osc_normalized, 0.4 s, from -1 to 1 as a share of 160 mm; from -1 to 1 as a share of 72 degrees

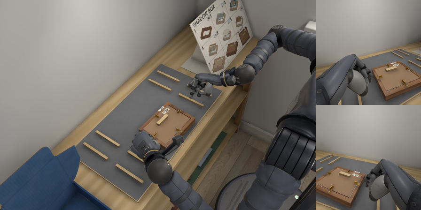R 475 12 912, 29 56 -78, 95 -6 31, 0, tips 21 44 80, 18 47 124, 6 43 74, -10 40 66, -22 39 60. L 487 271 913, 22 -59 -78, -95 6 -31, 0, tips 21 -44 80, 17 -48 125, 6 -44 75, -9 -41 66, -22 -38 60. Camera 93 712 1789, 41 -51 -76, -81 -59 -4

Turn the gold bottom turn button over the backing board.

[-0.019, -0.001, 0.009, 0.000, 0.000, 0.000, 1.00, 0.000, 0.000, 0.000, 0.000, 0.000, 0.000, 0.000, 0.000, 0.000, 0.000, 0.000, 0.000, 0.000, 0.000, 0.000, 0.000, 0.000, 0.000, 0.000, 0.000, 0.000, 1.00, 0.000, 0.000, 0.000, 0.000, 0.000, 0.000, 0.000, 0.000, 0.000, 0.000, 0.000, 0.000, 0.000, 0.000, 0.000]
